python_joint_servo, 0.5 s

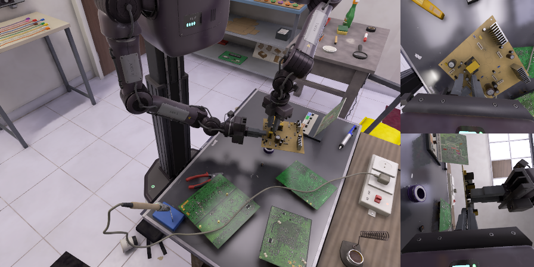R joints 0 5 -80 62 47 25 114, 346 154 135, 78 62 2, -2 -1 100, 2. L joints 73 50 -110 113 -63 -23 53, 351 197 158, 1 1 -100, 99 -11 1, 18. Torso joints 812. Base. Camera 769 -493 847, -57 44 -70, 61 79 0
right.servo_j([0.005, 0.092, -1.392, 1.081, 0.813, 0.431, 1.992])
right.gripper.move(0.002)
left.servo_j([1.280, 0.868, -1.922, 1.964, -1.098, -0.403, 0.926])
left.gripper.move(0.018)
torso.move(0.812)
base.move(0.000, 0.000, 0.000)

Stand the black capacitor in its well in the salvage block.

right.servo_j([0.004, 0.087, -1.390, 1.072, 0.817, 0.445, 1.997])
right.gripper.move(0.000)
left.servo_j([1.280, 0.865, -1.922, 1.965, -1.100, -0.407, 0.931])
left.gripper.move(0.011)
